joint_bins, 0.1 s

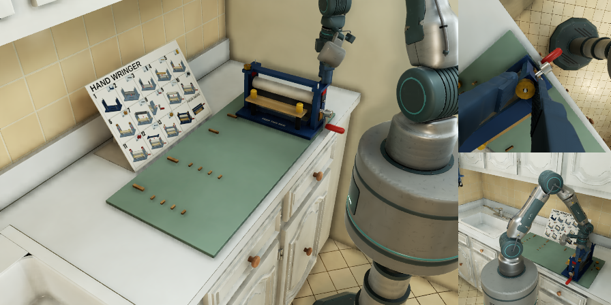R joints 59 26 119 1 39 -75, 266 -384 198, -2 5 -100, -26 96 5, 25. Torso joints 330. Base. Camera 290 936 852, 18 -78 -60, -98 -22 -2

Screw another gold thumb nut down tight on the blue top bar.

129 129 126 131 129 168 40 128 128 128 128
